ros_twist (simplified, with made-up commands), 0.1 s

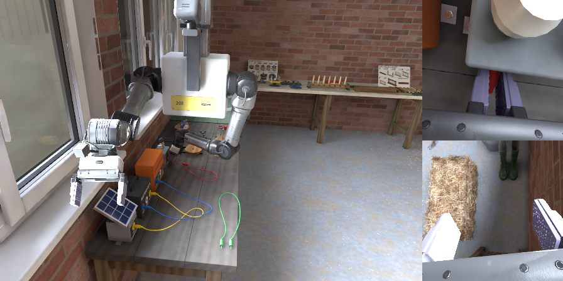R 825 -115 491, 70 12 -71, 18 -98 1, 94. L -192 -185 61, 0 -41 -91, -100 0 0, 13. Base. Camera 1369 197 919, -91 -8 -42, -10 99 3

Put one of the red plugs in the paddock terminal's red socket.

right_twist: {linear: {x: 0.000, y: 0.000, z: 0.000}, angular: {x: 0.00, y: 0.00, z: 0.00}}
right_gripper: {position: 0.094}
left_twist: {linear: {x: 0.000, y: 0.005, z: 0.000}, angular: {x: 0.00, y: 0.00, z: 0.00}}
left_gripper: {position: 0.000}
cmd_vel: {linear: {x: 0.000, y: 0.000}, angular: {z: 0.00}}
